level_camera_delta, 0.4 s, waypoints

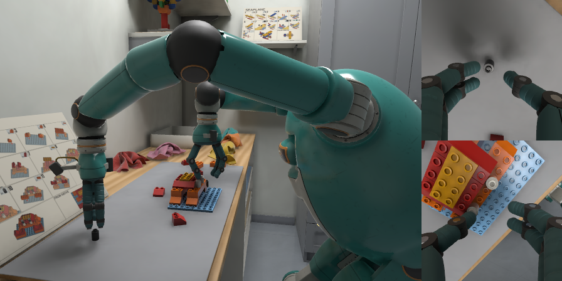R -9 241 878, 0 100 0, 88 0 48, 39, tips 0 -28 145, 12 28 147, -12 27 147. L -252 280 634, 2 100 -6, -35 6 94, 29, tips 0 24 146, 12 -22 146, -12 -23 147. Base. Camera 338, 0 16 99, 100 -1 0

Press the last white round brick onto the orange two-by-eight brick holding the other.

R499519500500500500499t500500500i500500500m500500500 L500500500500501500501t500500501i500500500m500500500 B500500500
